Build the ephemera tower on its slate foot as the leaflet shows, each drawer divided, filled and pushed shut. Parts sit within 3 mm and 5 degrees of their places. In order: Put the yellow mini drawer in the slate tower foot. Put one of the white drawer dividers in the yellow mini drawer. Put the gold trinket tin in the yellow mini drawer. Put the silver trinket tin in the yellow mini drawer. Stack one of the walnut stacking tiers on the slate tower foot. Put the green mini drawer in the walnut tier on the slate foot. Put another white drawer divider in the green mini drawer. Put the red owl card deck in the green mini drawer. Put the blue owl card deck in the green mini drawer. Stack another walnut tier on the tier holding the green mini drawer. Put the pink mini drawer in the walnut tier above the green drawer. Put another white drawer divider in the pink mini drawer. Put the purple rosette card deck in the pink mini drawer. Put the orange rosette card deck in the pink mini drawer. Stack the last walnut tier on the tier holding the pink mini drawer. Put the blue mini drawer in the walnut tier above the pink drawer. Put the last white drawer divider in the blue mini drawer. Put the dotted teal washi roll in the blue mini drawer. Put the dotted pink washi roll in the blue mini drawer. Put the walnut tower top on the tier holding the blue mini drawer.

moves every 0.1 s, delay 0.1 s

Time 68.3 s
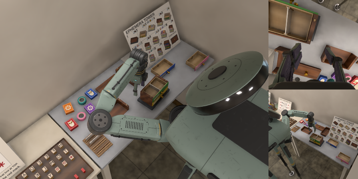C554 R503766445501600500468501405074e466719360

R452506479499484501500e504506465
R451506479500484501500e506506467
R452506479500484501500e506506470
R450506478500483501500e507505473
R451506479500483501500e506504478
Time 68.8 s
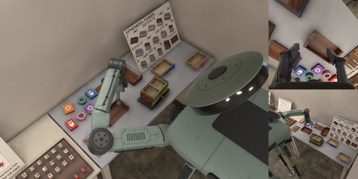C554 R477770434501600500497500400074e469722343

R452506479500484501500e506504481
R452506479499484500500e505503485
R452505479500483501500e504503488
R452506479500483501500e503504490
R452506479500484501500e502503493
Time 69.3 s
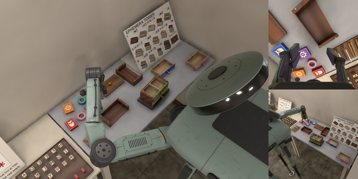C554 R452773423501600500528500404074e471725335

R451506479500483501500e501503496
R451506479500483501500e500503499
R451506479500483501500e498503502
R454508480500485501500e497503505
R458510483500486501500e496504506
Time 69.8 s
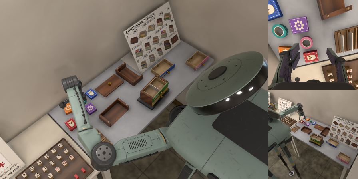C554 R423777411501600500557500418074e471727335

R471512488500490501500
R484514494
R495511499500498501500
R499505501
hold
